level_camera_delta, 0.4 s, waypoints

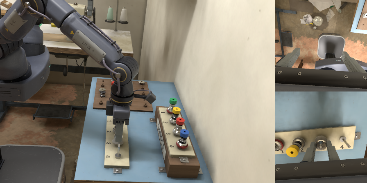R -2 550 759, 0 100 0, 7 0 -100, 29. L -201 327 1464, 0 100 0, 9 0 -100, 110. Base. Camera 1451, 5 46 89, 99 -11 0

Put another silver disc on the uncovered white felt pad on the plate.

R501511501500500500492 L500500500500500500500
